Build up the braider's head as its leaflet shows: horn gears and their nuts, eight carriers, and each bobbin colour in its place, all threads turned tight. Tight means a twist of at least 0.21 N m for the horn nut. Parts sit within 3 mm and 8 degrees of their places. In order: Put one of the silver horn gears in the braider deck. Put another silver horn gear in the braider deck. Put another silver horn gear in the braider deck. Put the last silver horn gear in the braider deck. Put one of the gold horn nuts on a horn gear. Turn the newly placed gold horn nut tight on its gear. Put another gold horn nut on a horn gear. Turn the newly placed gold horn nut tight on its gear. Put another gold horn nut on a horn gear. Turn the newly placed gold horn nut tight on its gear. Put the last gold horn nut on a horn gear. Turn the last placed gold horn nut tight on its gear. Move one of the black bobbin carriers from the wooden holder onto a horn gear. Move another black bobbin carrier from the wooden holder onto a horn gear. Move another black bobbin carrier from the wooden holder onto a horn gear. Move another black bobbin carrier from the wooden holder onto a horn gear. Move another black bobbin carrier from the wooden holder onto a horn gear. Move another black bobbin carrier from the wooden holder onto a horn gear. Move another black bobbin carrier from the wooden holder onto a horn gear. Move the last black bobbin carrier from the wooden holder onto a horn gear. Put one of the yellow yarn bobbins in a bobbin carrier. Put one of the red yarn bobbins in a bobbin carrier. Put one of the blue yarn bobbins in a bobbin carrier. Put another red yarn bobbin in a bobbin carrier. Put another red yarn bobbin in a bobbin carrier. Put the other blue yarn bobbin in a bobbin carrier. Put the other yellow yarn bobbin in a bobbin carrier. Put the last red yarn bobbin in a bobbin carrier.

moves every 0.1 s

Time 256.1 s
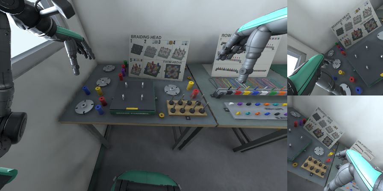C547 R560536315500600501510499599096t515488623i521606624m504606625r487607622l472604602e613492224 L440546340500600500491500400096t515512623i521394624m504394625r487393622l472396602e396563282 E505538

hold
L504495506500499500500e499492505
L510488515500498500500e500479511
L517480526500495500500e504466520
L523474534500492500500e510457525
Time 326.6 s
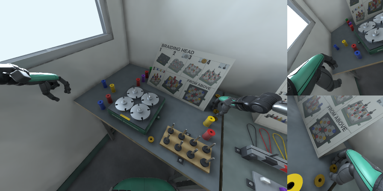C545 R604614334499600500508500600024t515527625i524565625m506565625r490540566l479539559e626537233 L403577334500600500472500404038t515480624i524427625m506427626r490460566l479461560e370529231 E501536

Rt503528490i498488496m499489495l500500497
Rt503528490i498486496m499486495r500500497
R499493500500498499500i498486496r500500497l501500498
R498479499500495499500r500500497l501501498
R493463496500488500500r500500497l501501498
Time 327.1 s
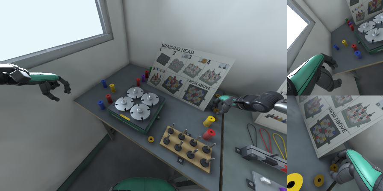C545 R603611334500600500505500600019t515531624i524564625m505565624r490540562l479539556e626536232 L403577333500600500472500404038t515480624i524427625m506427626r490460566l479461560e370529230 E501536

R485454489500480501500r500500497l500500498
R474455482500475500500l500500498
R465462476500472500500t502525490m500488495r500501497l500500498
R457473472500470500500
R452481472500468501500
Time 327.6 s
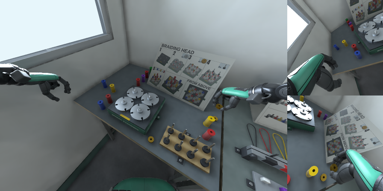C545 R590591325501600500464500593018t515531624i524564625m505565624r490541558l479540553e627532223 L403577333500600500472500404038t515480624i524427625m506427626r490460566l479461560e370529230 E501536

R449488478499466501500t502524491r499501499l500501499
R449492488499463501500
R450495500499462501500
R453495511500462501500t502523491i498488496m500489495r500501499l500501499
R454495517500462501500
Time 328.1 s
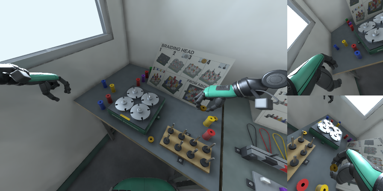C545 R565587321500600500416500555019t515531624i524564625m505565624r490541557l478541552e626536236 L403577333499600500472500404038t515480624i524427625m506427626r490460566l479461560e370529230 E501536

R455495520500463501500t502522492r500501499e482516565 L500500500
R455495521500463500500r500501499e476513565
R455495522500463500500e469510565
R454495522500463500500
R452495523500463500500
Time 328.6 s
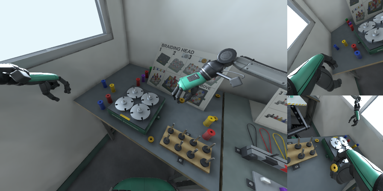C545 R543585332500600499400500493019t515531624i524564625m505565624r490543556l478542551e613542268 L403577333499600500472500404038t515480624i524427625m506427626r490460566l479461560e370529230 E501536

R450495524501464500500
R448495525501465500500
R448496525501467500500e429494547
R448498525501470500500e423491539
R454503521501476500500e428492528
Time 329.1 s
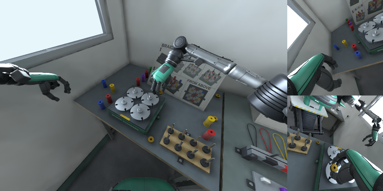C545 R520583343500600500418500442019t515531624i524564625m505565624r490543556l478542551e580542294 L403577333499600500472500404038t515480624i524427625m506427626r490460566l479461560e370529230 E501536

R466510515500483500500e441496516
R481511509501491500500
R493506504501496500500
R499502501
hold
